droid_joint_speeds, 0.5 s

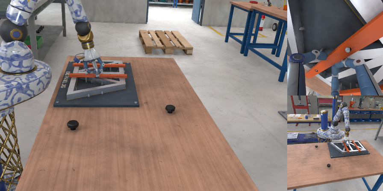R joints 23 23 -2 137 -47 12 -34, 367 -190 45, 10 -23 -97, 59 80 -13, 18, tips 0 -29 133, -2 8 130, -12 7 129. Torso joints 576. Base. Camera -687 -1162 604, 76 49 -42, 56 -82 6

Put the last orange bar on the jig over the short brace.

[-0.04, 0.03, -0.05, 0.00, -0.03, -0.03, 0.04, 0.98, 0.000, 0.000, 0.000, 0.000, 0.000, 0.000, 0.000, 0.000, 0.000, 0.000, 0.000, 0.000, 0.000]
